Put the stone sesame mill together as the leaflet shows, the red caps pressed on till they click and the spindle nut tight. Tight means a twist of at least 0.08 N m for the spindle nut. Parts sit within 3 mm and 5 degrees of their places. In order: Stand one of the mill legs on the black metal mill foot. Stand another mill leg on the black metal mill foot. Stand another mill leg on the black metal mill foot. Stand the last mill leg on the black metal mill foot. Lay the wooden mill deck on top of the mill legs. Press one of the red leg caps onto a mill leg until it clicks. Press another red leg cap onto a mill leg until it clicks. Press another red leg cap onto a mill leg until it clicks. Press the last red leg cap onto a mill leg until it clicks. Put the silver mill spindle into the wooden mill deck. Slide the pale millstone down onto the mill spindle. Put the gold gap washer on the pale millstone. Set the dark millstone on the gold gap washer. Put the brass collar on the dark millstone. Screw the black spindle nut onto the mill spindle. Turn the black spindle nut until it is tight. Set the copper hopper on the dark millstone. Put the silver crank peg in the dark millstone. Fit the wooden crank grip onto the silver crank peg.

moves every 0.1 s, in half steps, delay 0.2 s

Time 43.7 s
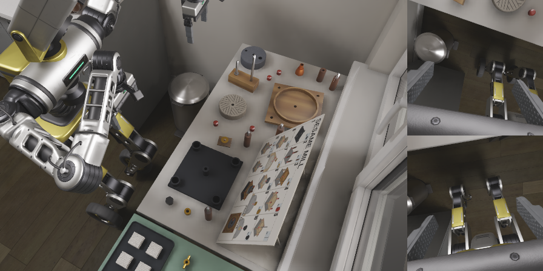C557 R431700399500600500462500407110e420667331 L486686477500600500463500407110e437632530

hold
R500496500 L500496500
R500482500e500482500 L500482500e500482500
R500466500e500466500 L500466500e500464500
R500454500e500454500 L500454500e500456500
R500448500e500452503 L500448500e498454499
R500450500e502454501 L500450500e498454499
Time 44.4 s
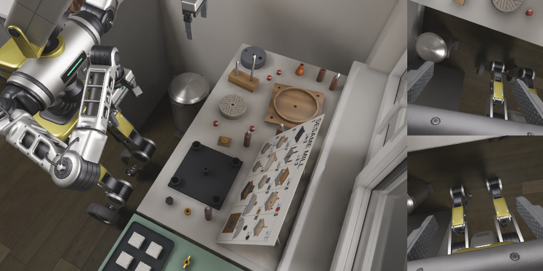C557 R431696399500600500462500407110e420663331 L486682477500600500463500407110e437629530

R500456500e500456500 L500456500e500456500
R500458500e500458500 L500460500e500458500
R500460500e500458500 L500460500e500460500
R500464500e500462500 L500464500e502462501
R500476500e500470497 L500474500e503466502
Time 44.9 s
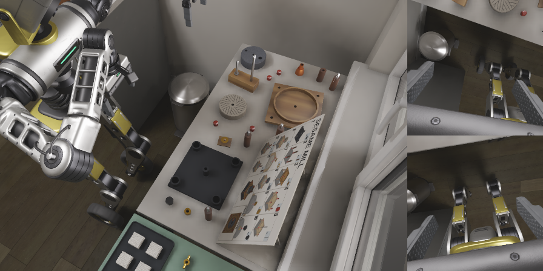C557 R431682399500600500462500407110e420651332 L486668477500600500463500407110e437616530

hold
hold
R500500500
hold
hold
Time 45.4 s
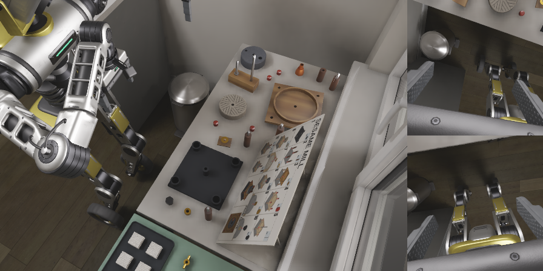C557 R431678399500600500462500407110e420645331 L486664477500600500463500407110e437610530

hold
L500500503
L501500511500496500500
L500502520498492499500
L501504528498490499500e485514519
L500506536497488500500e481514521
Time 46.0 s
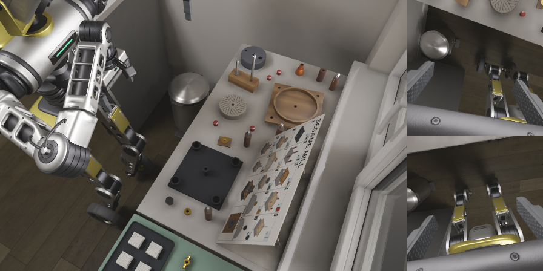C557 R431678399500600500462500407110e420644331 L486664478500600500464500407110e437610531

L499508540496486499500e479522527
L499512543494484501500e477530533
L495518545494482501500e480538532
L495524542493482502500e478544534
L493532538492484504500
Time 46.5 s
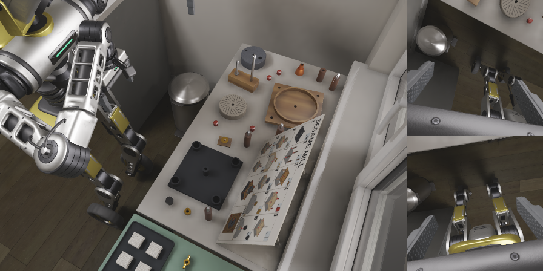C557 R431678399500600500462500407110e420645331 L486666489500600496477496403110e432616537

L494536531491486505500
L494542521491488505500
L493546509492490507500e500566520
L492548497492494507500e510572513
L497548485492498507500e518572506
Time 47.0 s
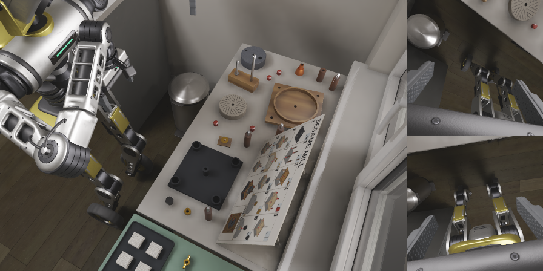C557 R431678399500600500462500407110e420645331 L484676497498599487491487401110e428631546

L499546472492502507500e527566498
L501542460495506506500e534560489
Re499498502 L501538453499508504500e541556484
Re499498502 L502530446500510503500e544548476
L503522441502514501500e549536473
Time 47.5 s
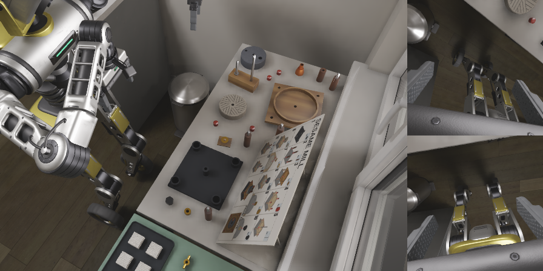C557 R431678399500600500462500407110e420645331 L483687491492598481492480402110e433649546

L506516441504516498500e552526467
L504510442507516495500e548520464
L505506445508514493500e547510463
L504502450509514495500e545502462
L505496455511514493500e542498462
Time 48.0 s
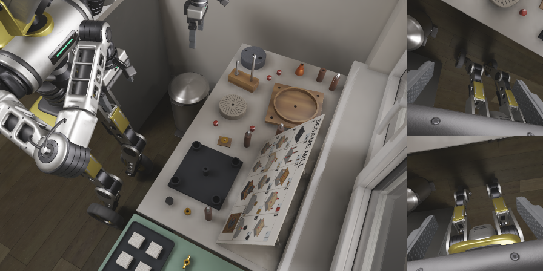C557 R431677399500600500462500407110e420644331 L484693474490599486478484404110e447659538

L505494461509512492500e535490469
L505494468509510492500e529488472
L504494472509510492500e525488474
L504494478508508493500e520492478
L502494484505506494500e513492487
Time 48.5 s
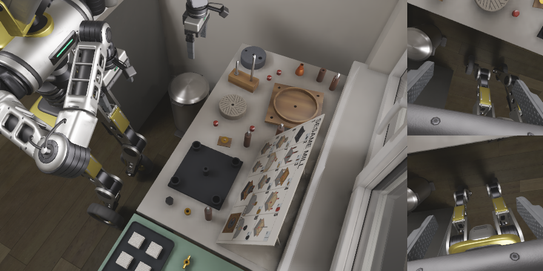C557 R431678399500600500462500407110e420645331 L486692464496600496466495406110e457658529

L502496491e507492491
L500498497501502498500
hold
hold
hold
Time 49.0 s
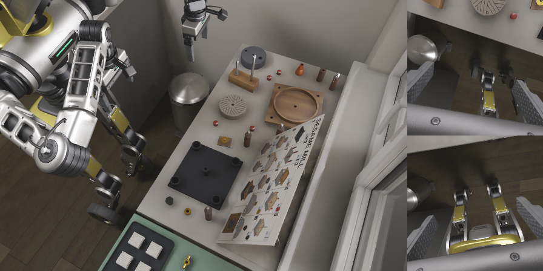C557 R431678399500600500462500407110e420644331 L486691461500600500462500407110e460656525

hold
B500500505
B500500515
B500500527
B500500538
B500500548
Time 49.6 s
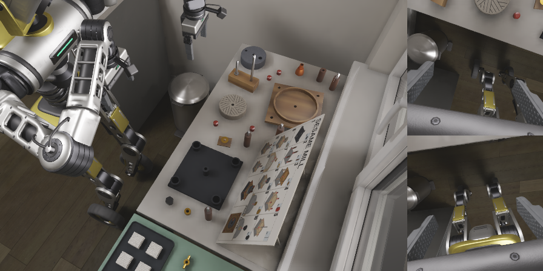C557 R432678401500600500465500406110e421644332 L485691464500600500465500406110e458656527

L499500502500498500500 B500500557
R500500503 B500500564
L500500503 B500500570
B500500574
B500500577
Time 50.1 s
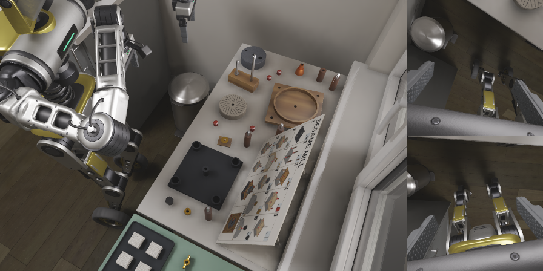C557 R437678415500600500485500401110e440644344 L476691487500600500486500401110e439656542

B500500578
B500500577
B500500575
B500500570
B500500564
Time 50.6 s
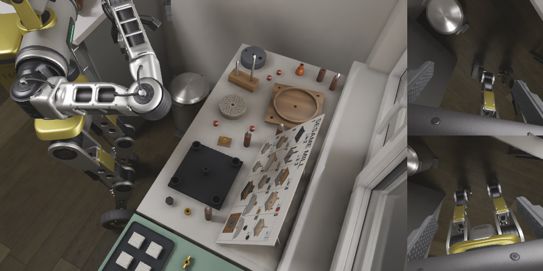C557 R439678433500600500511500401110e462644368 L458691513500600500512500401110e404656557

B500500556
B500500548
L501500498 B500500538
R501500498 B500500527
L501500498 B500500515
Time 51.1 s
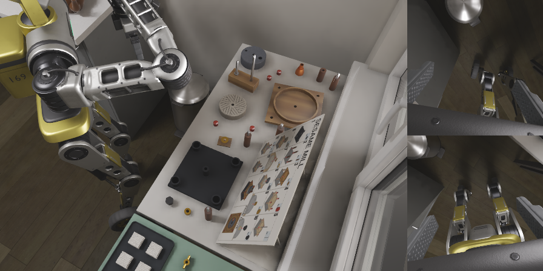C557 R437678450500600500535500406110e474644391 L435691533500600500536500407110e374656562

L502500497 B503500507
B513500511
B528501524
L503502505 B542501537
B551502544
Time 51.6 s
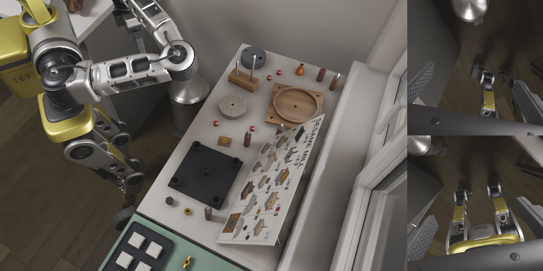C557 R439677455500600500541500409110e478644399 L432691537500600500542500409110e368656563

L500502503 B553502545
B547502540
B535501531
L497498498 B519501517
L498496496 B505500503
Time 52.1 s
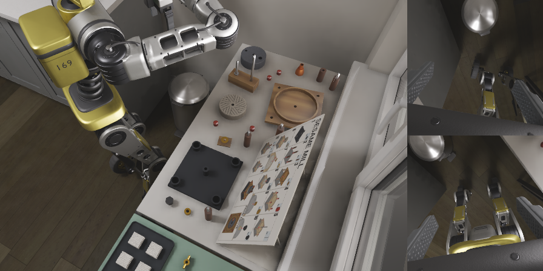C557 R458678478500600500554500416110e505644427 L439692558500600500555500417110e371656573

B499500492
L500498497 B500500484
B504500476
R503500500 L503502500500502500500 B506500469
B507500461
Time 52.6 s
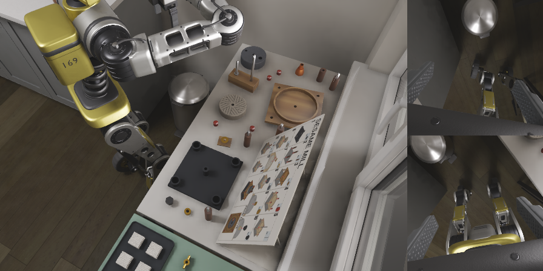C557 R461678479500600500553500415110e509644431 L443691559500600500554500416110e374656575

L501500498 B508499454
B509499447
B509500441
B510500436
B511499431
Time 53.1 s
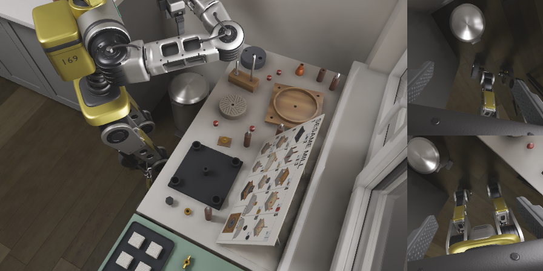C557 R469678469500600500538500408110e509644415 L465692552500600500538500408110e398656579

L501500498 B512499427
B512499423
B512499420
B513499418
B513499418
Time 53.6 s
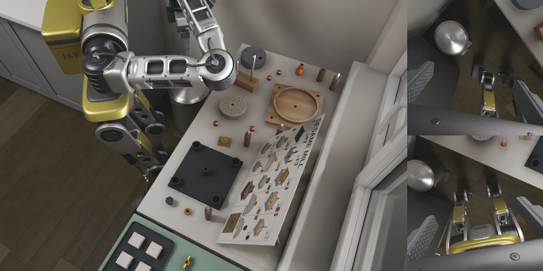C557 R478678452500600500512500401110e501644390 L497692532500600500512500401110e438656577

B513499418
B513499418
B513499419
B512499421
B512499424
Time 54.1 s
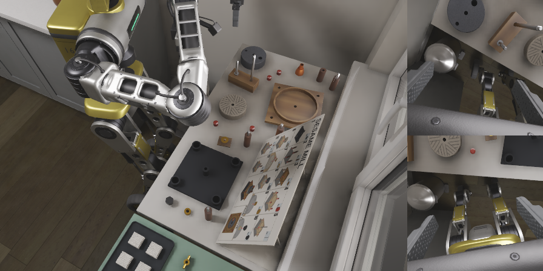C557 R482677430500600500480500402110e485644364 L524692500500600500480500402110e483656561

B511499428
B511500433
B510500438
B509500444
B508499450
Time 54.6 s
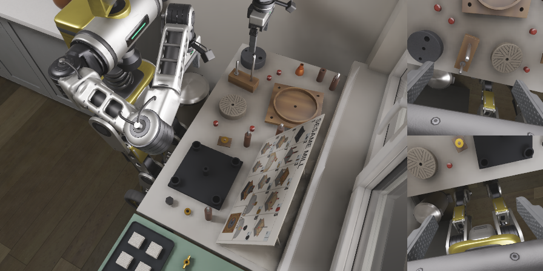C557 R479678411500600500454500411110e464644345 L539692467500600500454500411110e517656536

B507499457
B505500464
L500500503 B504500471
B503500479
B502500488
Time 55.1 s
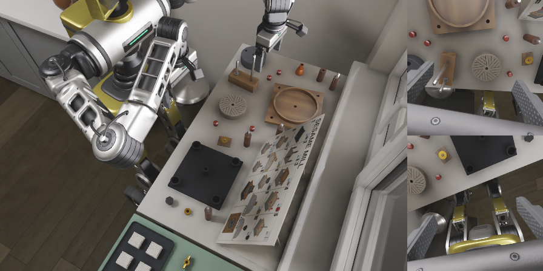C557 R475678399500600500440500420110e448644337 L544692444500600500440500420110e535656515

R502500501
L500500503
hold
hold
R499500494 L504502501500500500460
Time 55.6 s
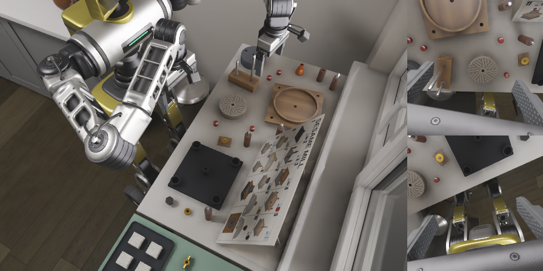C557 R474677398500600500438500422110e444644336 L544692441500600500438500422110e538656510

R500496464500502500500e464482477 L529514512500498497460
R500492432500506500500e433462463 L557528524497496495460
R500492409500508500500e414458458 L578536533495494493500
R502496400500508500500e413474462 L590542538495492493500
R503498396500508500500e421494468 L593544540496492492500
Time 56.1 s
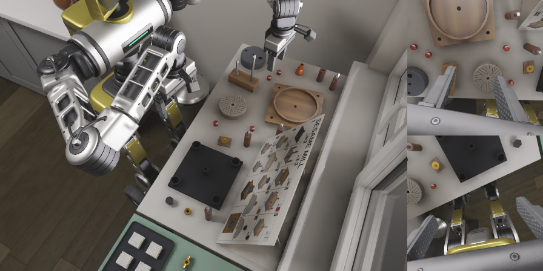C557 R474676388500600500436500424110e437641331 L553696444502600498439500421053e537656513

R501500394500508500500e424494476 L594544538496492492500
R500500393500508500500e432496483 L594544538495492491500
R501500394498508499500 L593544540495492491500
R501504394497510500500 L595542541495492491500
R501510399499510502500 L594544538496494492500
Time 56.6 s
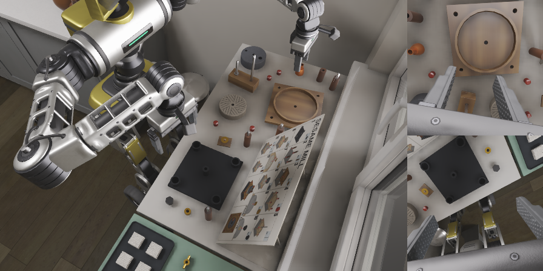C557 R474676359500600501430501429110e415637324 L578708455509599494446500416053e534658518

R501526417500508500500 L596544537495494491500
R501538440498508499500 L593544537495492491500
R502528468 L593546537495492491500
L588552533495492491500
R500500500 L570560527497492490500
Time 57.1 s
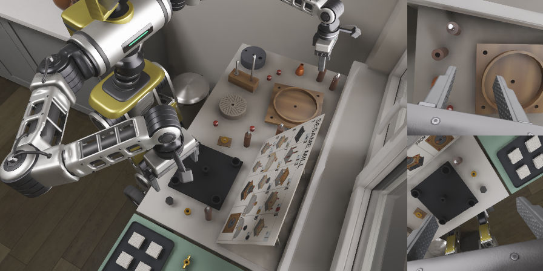C557 R474681338500600501425500434110e406642321 L601718465516598491451500413053e536662514

L549558518497494490500
L527536508498496493500
L510512500
hold
hold
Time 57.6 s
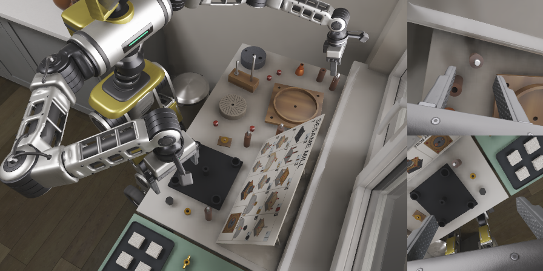C557 R474682337500600500424500434110e405643321 L618732472523597489456500410053e538668503

hold
hold
L508524496
L516548492499500502500
L519558489
L515552491
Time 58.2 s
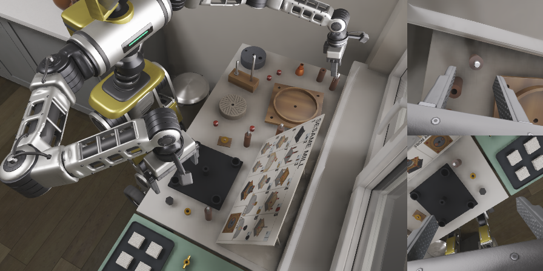C557 R474682337500600500424500434110e406643321 L618734471524597489456500410053e539669501

L509540495
L505528497
L501516498
hold
hold
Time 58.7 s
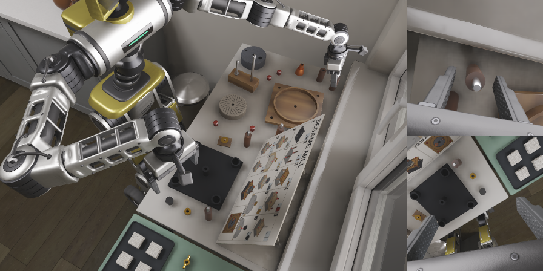C557 R474682337500600500424500434110e406643321 L621746469523597488456499410053e540673482

L502500501500500500460
L502500501500500500460
L501500498500500500460
hold
hold
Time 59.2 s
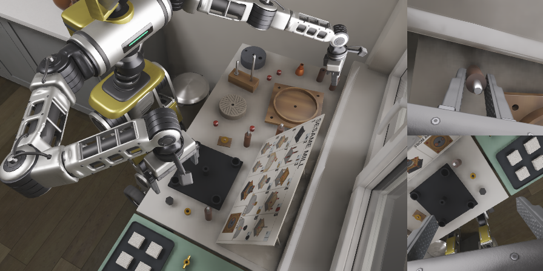C557 R474682337500600500424500434110e406643321 L622747469523597488456500410023e540673480

L500500500
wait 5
L503472500500504500500e501492547
L503446500500508500500
L488444499500510500500
L471456488500514500500
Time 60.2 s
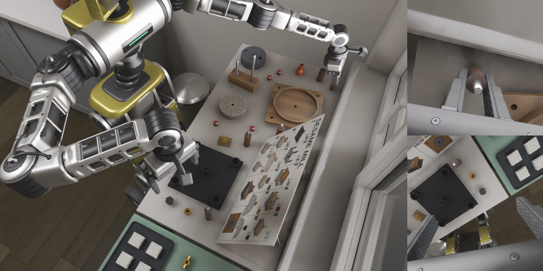C557 R474682337500600500424500434110e406643321 L622745469523597488455500411023e540673483

L460466484500516500500
L452470480499518502500
L432480470499520502500
L410490460499524502500
L399496457499526502500
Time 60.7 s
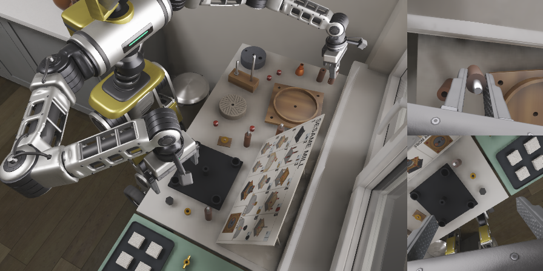C557 R474682337500600500424500434110e406643321 L614733466522597486444500417023e538668504

L398498455499524502500
L398500455499524502500
L398502455499524502500
L399500457500524500500
L399500457500524500500e493488515
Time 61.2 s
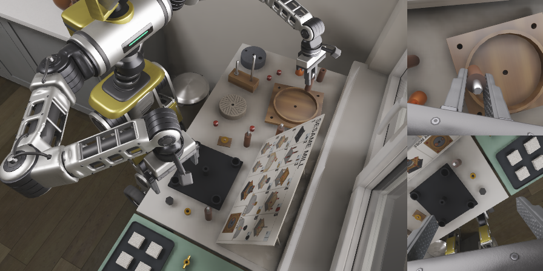C557 R474682337500600500424500434110e406643321 L588732455518597481427500431023e532666519

L399500457499524502500
L401500455499524502500
L399500457500524500500
L398500455500524500500
L399500454500524503500
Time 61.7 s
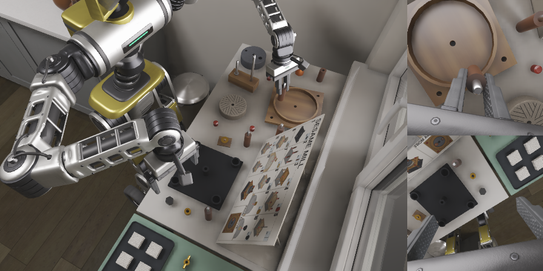C557 R474682337500600500424500434110e406643321 L563732445514597478415500447023e530664523

L403498449500524503500
L408498443500524500500
L411498438500524500500
L416498432499524502500
L421498425499524502500e521530415
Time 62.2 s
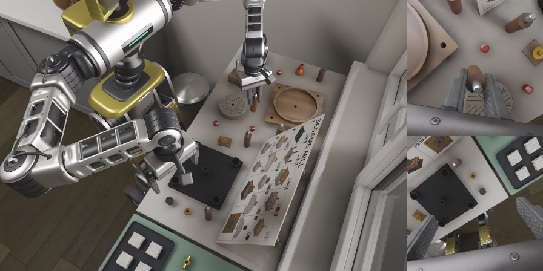C557 R474682337500600500424500434110e406643321 L536731432508597476405500467023e533670515

L421496423500524500500
L425496421500524500500
L425496421500524500500
L425496421498524499500
L424496422497522500500
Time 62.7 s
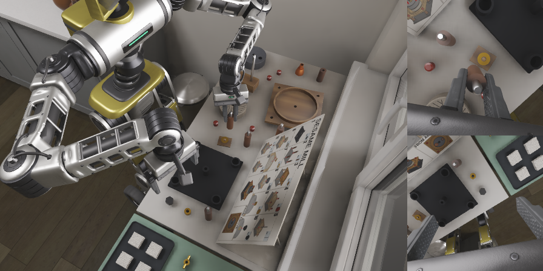C557 R474682337500600500424500434110e406643321 L511731411502597475400500492023e537679492

L424496422499522502500
L424496422500524500500
L425496424500524500500e469500400
L425496424500524500500e464494403
L425496421499524502500
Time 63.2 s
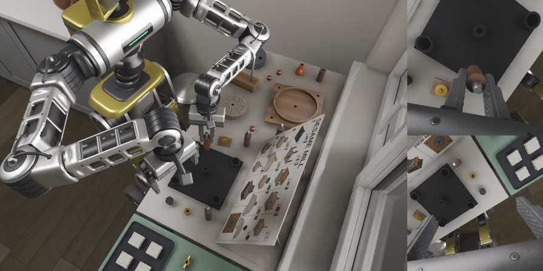C557 R474682337500600500424500434110e406643321 L491730389496597475401500514023e533684463

L425498421497524500500
L428504426498524499500
L443522443500522500500
L463538463499518502500
L484530482
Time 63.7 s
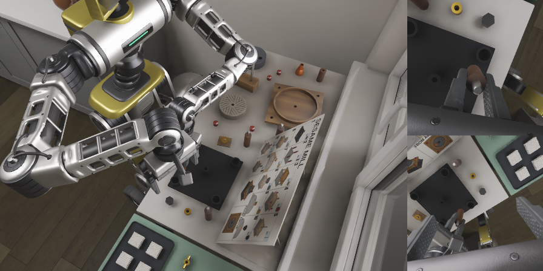C557 R474682337500600500424500434110e406643321 L470730369491597476407500536023e520683438

hold
hold
hold
L501508506
L501516511
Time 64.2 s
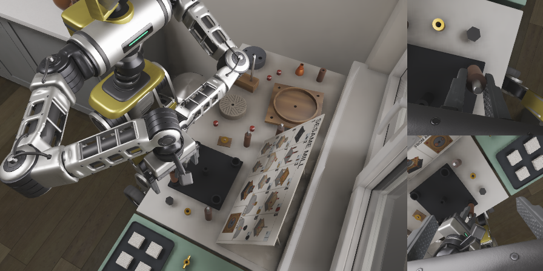C557 R474682337500600500424500434110e406643321 L465735363488596477410499543023e515685434

L501518508
L500518503
L500520500500500500500
L500520500
L502522501
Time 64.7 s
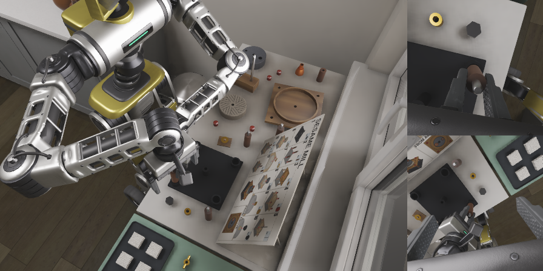C557 R474682337500600500424500434110e406643321 L465739365488596476410499543023e515687436

L502520501
L499512502
hold
hold
L499502502500500500515
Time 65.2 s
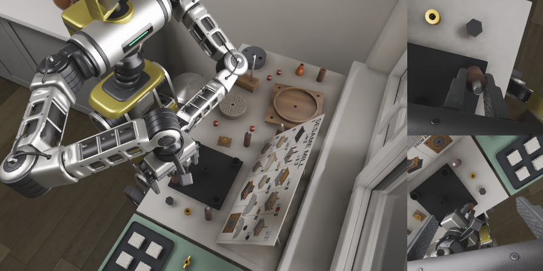C557 R474682337500600500424500434110e406643321 L465744365488596476410500543023e514689437

hold
L502500501
hold
L501494498
L500472500
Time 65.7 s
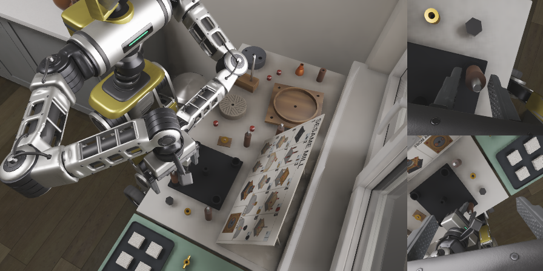C557 R474682337500600500424500434110e406643321 L465744365488596476410500543038e514689437

L498448499
L500434500
L505434504501498498514e515466491
L528450529504492498500e532472515
L552472556506488499500
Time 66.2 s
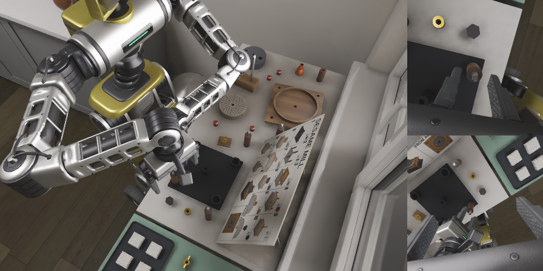C557 R474682337500600500424500434110e406643321 L465733365488596476410500543038e516686435

L568488571506484499500
L572498577508484499500
L574502578508484499500
L574502578507484498500
L575502576507484498500
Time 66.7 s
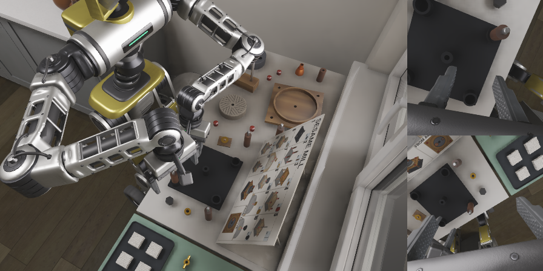C557 R474682337500600500424500434110e406643321 L481727381492598480405499531052e527682447

L577502573508484499500
L584502568510484497500
L590502558510482497500e522476576
L595500544508482499500e518474565
L601500533507484501500e511478551
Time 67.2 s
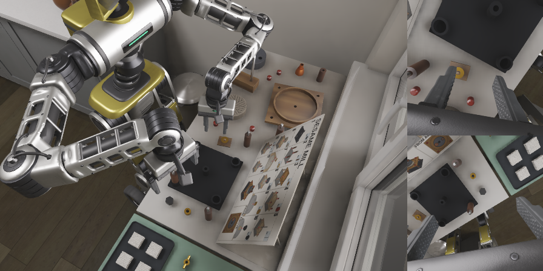C557 R474682337500600500424500434110e406643321 L503727401497599486401499516052e537680471

L604502523508484499500e507482536
L606500514508484499500e506482522
L605500509508484499500e504486511
L605500509506484499500e505484504
L604504510506484499500
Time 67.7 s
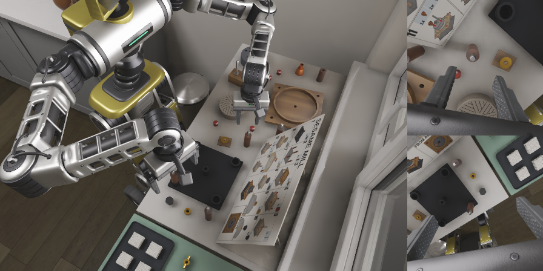C557 R474682337500600500424500434110e406643321 L528727408499600492400499502052e540674483

L601506511508484499500
L585520508508484499500
L566530506506484499500
L536524503504490498500
hold
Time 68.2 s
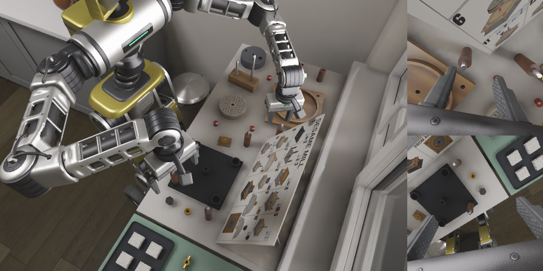C557 R474682337500600500424500434110e406643321 L556730410499600499401499485052e541671481

hold
L500500500
L500504500
L499526502
L497548500
